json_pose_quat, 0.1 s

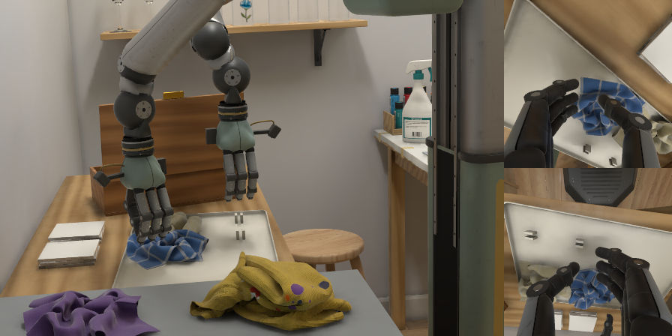R 363 -88 116, 1 0 -100, -7 100 0, 25, tips 0 -22 145, 23 20 147, 0 20 147, -23 20 147. L 560 -2 77, -1 1 -100, 41 -91 -1, 29, tips 0 25 145, 23 -22 147, 0 -22 146, -23 -23 147. Base. Camera 666 1471 511, -21 -95 -22, -97 22 -5
{"right": {"position": [0.363, -0.088, 0.116], "rotation": [0.003, -0.035, 0.999, -0.002], "gripper": 0.025, "thumb": [0.000, -0.022, 0.145], "index": [0.023, 0.020, 0.147], "middle": [0.000, 0.020, 0.147], "ring": [-0.023, 0.020, 0.147]}, "left": {"position": [0.560, -0.002, 0.077], "rotation": [0.006, -0.978, -0.210, 0.003], "gripper": 0.029, "thumb": [0.000, 0.025, 0.145], "index": [0.023, -0.022, 0.147], "middle": [0.000, -0.022, 0.146], "ring": [-0.023, -0.023, 0.147]}, "base": [0.000, 0.000, 0.000]}

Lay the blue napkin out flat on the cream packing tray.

{"right": {"position": [0.382, -0.070, 0.109], "rotation": [0.005, 0.043, 0.999, 0.001], "thumb": [0.000, -0.023, 0.145]}, "left": {"position": [0.560, -0.006, 0.076], "rotation": [0.006, -0.981, -0.196, 0.003], "index": [0.023, -0.023, 0.147], "middle": [0.000, -0.022, 0.147], "ring": [-0.023, -0.022, 0.147]}}
